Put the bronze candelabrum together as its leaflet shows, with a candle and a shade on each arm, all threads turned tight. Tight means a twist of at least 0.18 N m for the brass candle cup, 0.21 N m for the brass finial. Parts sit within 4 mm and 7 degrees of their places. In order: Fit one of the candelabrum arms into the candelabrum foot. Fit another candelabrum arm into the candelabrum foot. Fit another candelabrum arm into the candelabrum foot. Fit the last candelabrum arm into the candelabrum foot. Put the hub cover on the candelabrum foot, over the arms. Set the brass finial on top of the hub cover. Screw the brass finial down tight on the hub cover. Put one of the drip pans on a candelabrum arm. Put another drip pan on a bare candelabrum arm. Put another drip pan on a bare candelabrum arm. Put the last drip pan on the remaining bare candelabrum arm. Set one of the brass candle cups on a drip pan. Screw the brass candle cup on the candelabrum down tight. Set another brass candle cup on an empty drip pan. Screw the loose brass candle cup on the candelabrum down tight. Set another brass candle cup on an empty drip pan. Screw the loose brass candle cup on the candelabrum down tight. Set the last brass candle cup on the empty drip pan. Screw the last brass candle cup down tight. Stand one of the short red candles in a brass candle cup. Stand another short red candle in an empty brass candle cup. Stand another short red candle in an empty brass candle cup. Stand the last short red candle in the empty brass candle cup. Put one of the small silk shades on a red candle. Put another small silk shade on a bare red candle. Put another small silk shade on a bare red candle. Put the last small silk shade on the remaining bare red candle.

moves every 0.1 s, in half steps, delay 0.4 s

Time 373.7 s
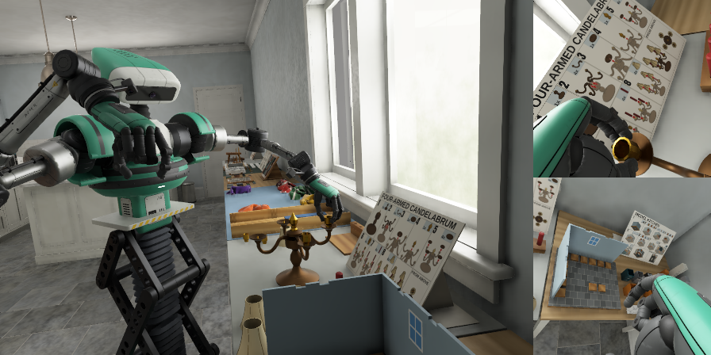C509 R443520402500600500593500462040t515509617i515585618m506543574r490540566l478539559e354524412 L546586533500600501425499566021t516471624i524435626m506434625r490460558l479459553e487519621

L503498501499588503500t499490497
L504498499499596503500t499489497i499508498m500507498
L504498499499602503500t499488497m500507497
L504498499500604500500i498508498r499499500e542516403
L503498498500604500500
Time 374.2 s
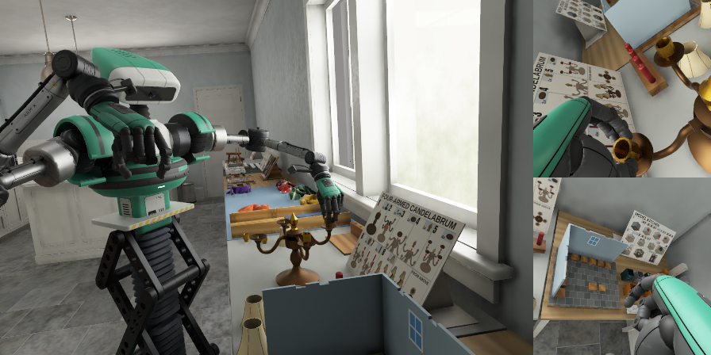C509 R443520402500600500593500462040t515509617i515585618m506543574r490540566l478539559e354524412 L546586533501600501487499599021t516471624i524435625m506435625r490458556l478458551e491521616

L503498498501606502500
L503498498501602502500
L503498498501594502500t498490497
L502496499503576501500t499494499i499505499m500504499
L502496499503548501500t500499500i500501500m500501500
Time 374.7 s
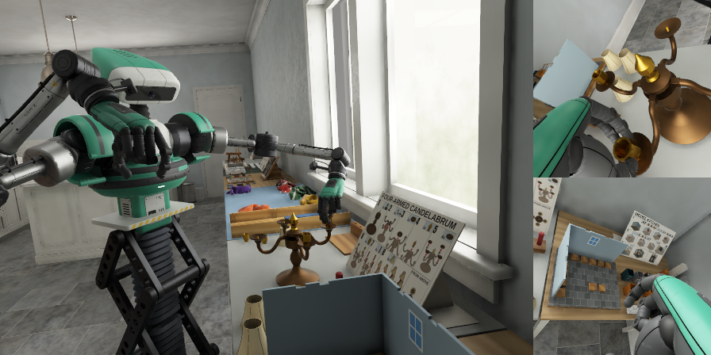C509 R443520402500600500593500462040t515509617i515585618m506543574r490540566l478539559e354524412 L547586533501600500570499571021t516471624i524435625m506435625r490457556l478458551e500525591

L502498499503522501500t500501500i500499500m500499500
L502498499501508502500t500502500i500499500
Lt500502500i500499500m500499500
Lt500503500i500498500m500498500
Lt499505500i499495499m500495499r500501502l500501501
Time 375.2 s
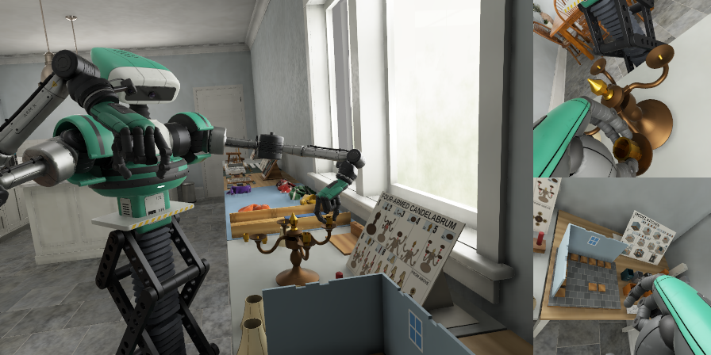C509 R443520402500600500593500462040t515509617i515585618m506543574r490540566l478539559e354524412 L547586533501600500599500515023t516471624i524433626m506433626r490457556l478458551e502525573

Lr500502506l501502505
Li500498500r500501503l500501503
L498500501500496500500t499502500r500503504l501502504
L497500502500490500500r500502504l501502503
L497500502500470500500m500501501e502496539
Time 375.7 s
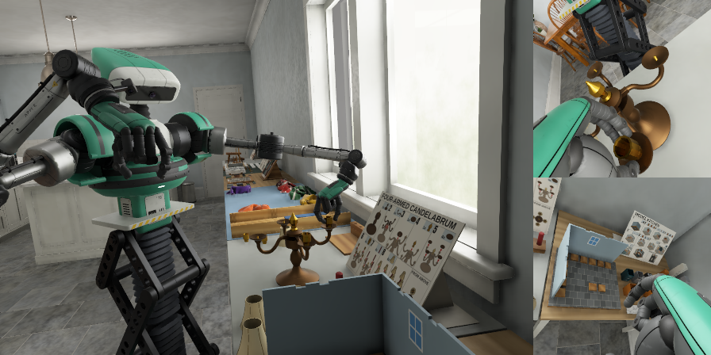C509 R443520402500600500593500462040t515509617i515585618m506543574r490540566l478539559e354524412 L547586532500600500599500513032t516476624i524429625m506429625r490458557l478459552e502525572

L498500501499436498500l500500502
L499500503500408500500r500500502
L499498503498396501500
L498498501497394499500r500499501l501499501e471494620
L498496501497392499500
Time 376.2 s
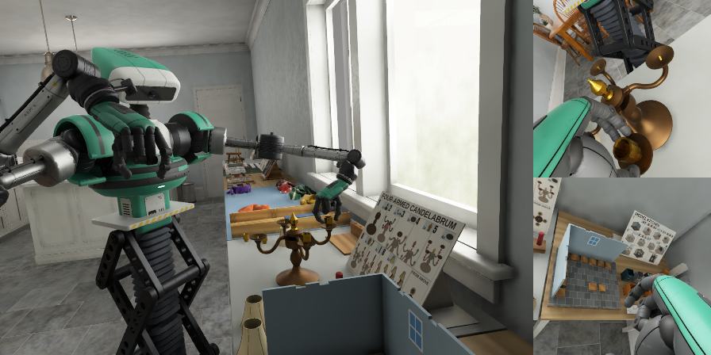C509 R443520402500600500593500462040t515509617i515585618m506543574r490540566l478539559e354524412 L547586532500600500596500527036t515478624i524428626m506427625r490461564l479462558e502525580

L498498501497392499500
L498498501497394499500
L497498499497400499500
L497498499497408499500
L499498498497416499500
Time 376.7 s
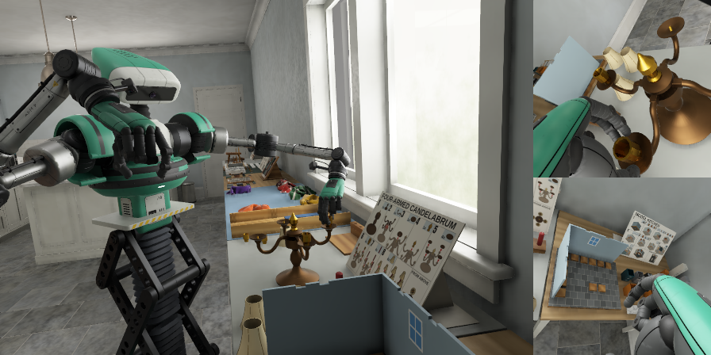C509 R443520402500600500593500462040t515509617i515585618m506543574r490540566l478539559e354524412 L547586533500600501536499593036t515479624i524428626m506428626r490460566l479461559e495523608

L497498499498420501500
L497500499500422500500
L497500499500420500500
L499500498500412500500
L501498497500404500500
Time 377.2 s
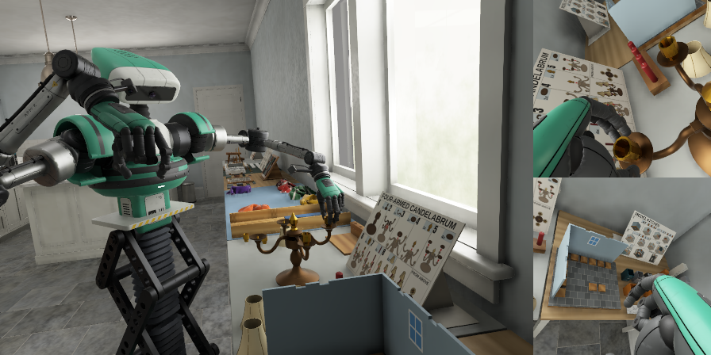C509 R443520402500600500593500462040t515509617i515585618m506543574r490540566l478539559e354524412 L547586533500600500455500590036t515479624i524428626m506428626r490460566l479461559e487519621

L503498498502398499500
L503500501502396499500
L502500499502394499500
L502500499502394499500e537524418
L502500499502394499500
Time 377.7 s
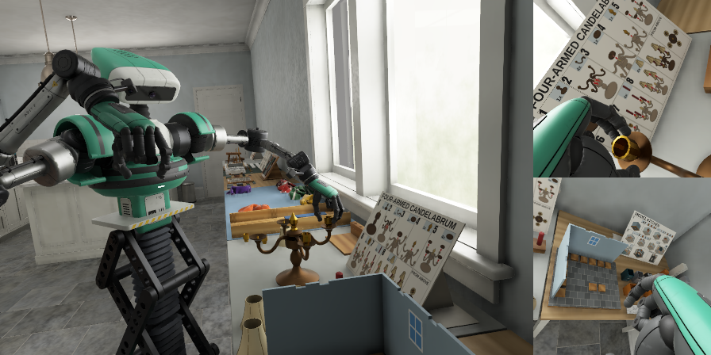C509 R443520402500600500593500462040t515509617i515585618m506543574r490540566l478539559e354524412 L546586533500600500405500533036t515479624i524428626m506428626r490460566l479461559e490522617

L500498500503396501500t500498501i500504500m500504500e529518409
L497500499501402502500t500496501i500506500m500506500
L500500500501414502500t500495500i500507499m500506499
L498502501501440502500t500494500i500505500m500505500
L497500499501470502500t500497499i500502499m500502499
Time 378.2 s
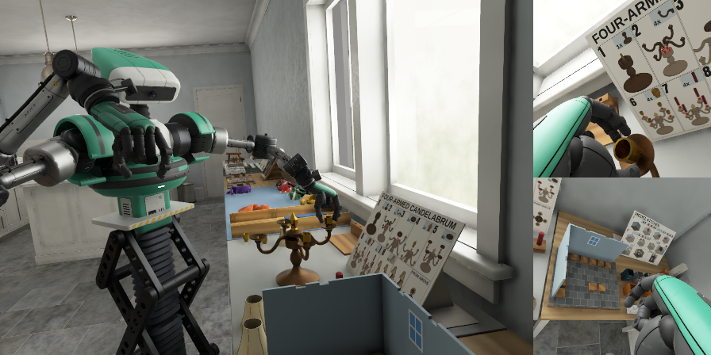C509 R443520402500600500593500462040t515509617i515585618m506543574r490540566l478539559e354524412 L546586533501600499418500443036t515479624i524428626m506428626r490460566l479461559e498528597

L497500499501494502500t501491498i499504499m500504499r500500499l500500499
L498500501501514502500t502486496i498507498m500507497r500500497l500500497
L500498500500552500500t502485496i498508498m500508497
L500498500500586500500t501485496r500500497l501500497e491474570
L498498501500602500500i499509498r500500497
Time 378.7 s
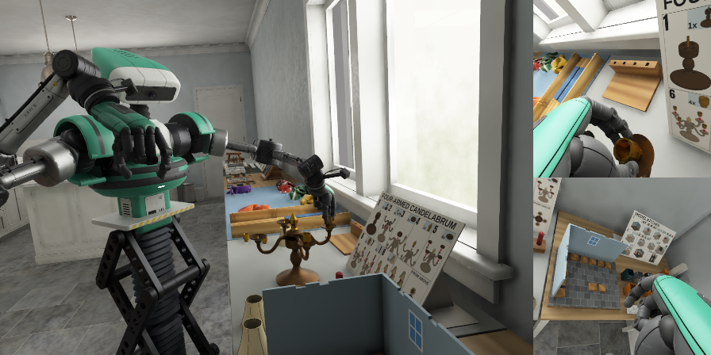C509 R443520402500600500593500462040t515509617i515585618m506543574r490540566l478539559e354524412 L546586533500600500459500409024t515473624i524434625m506434625r490460566l479461559e500531587

L498498501500606500500t500489497i500507498m500505498l501499498
L498500501498606501500t500491497i500506498m500504498r500500497l500500498
L498500501498606501500t500490497m500505498l500500498
L497498499498606501500t500489497i499507498r500499497l500500498
L497498499498604501500t500486497i498509498m500507498l500499498
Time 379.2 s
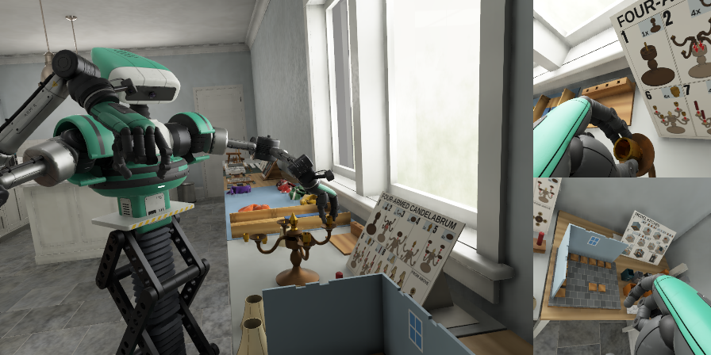C509 R443520402500600500593500462040t515509617i515585618m506543574r490540566l478539559e354524412 L546586533500600500414500449022t516472624i523434625m506435625r490460561l479461555e496526603

L497498499498598501500t500486496m500507497r500499498
L498500501498592501500m500508497r500499498l500499499
L498500501498586501500t501488496l500499499
L500500500498580501500t501489497m500508497r499499499e499490503
L500500500498578501500r499498499
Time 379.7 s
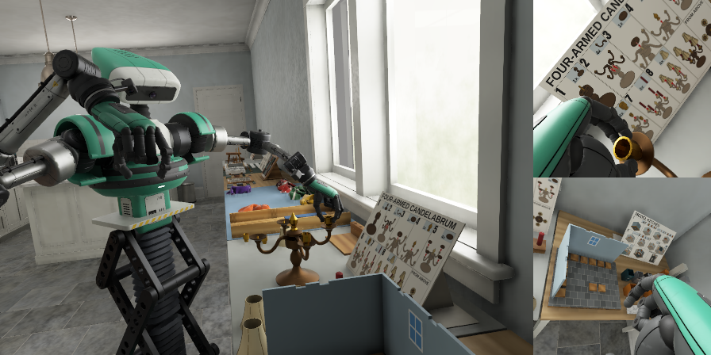C509 R443520402500600500593500462040t515509617i515585618m506543574r490540566l478539559e354524412 L546586533500600501408499540022t515471624i524434625m506435625r490459558l479460552e488520620

L500498500498580501500i499508498
L500498500498584501500m500507498r500499500
L500498500500588500500
L500500500500596500500
L500500500500604500500
